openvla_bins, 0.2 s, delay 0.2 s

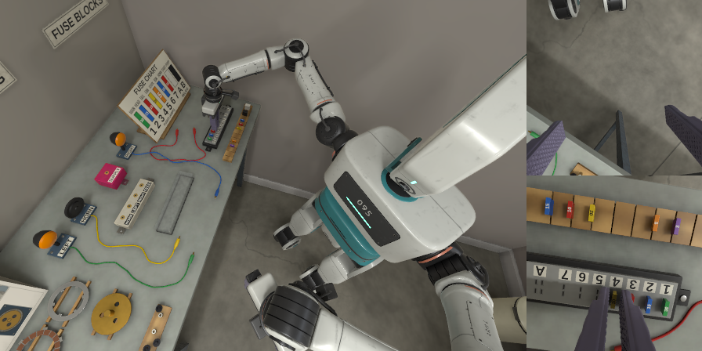R -213 -218 1062, -13 49 86, -24 83 -51, 14. L 4 311 539, -13 49 86, 51 78 -37, 128. Base. Camera 881, 13 -49 -86

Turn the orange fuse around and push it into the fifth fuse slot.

151 145 120 128 128 128 28 128 128 128 128 128 128 255 128 128 128
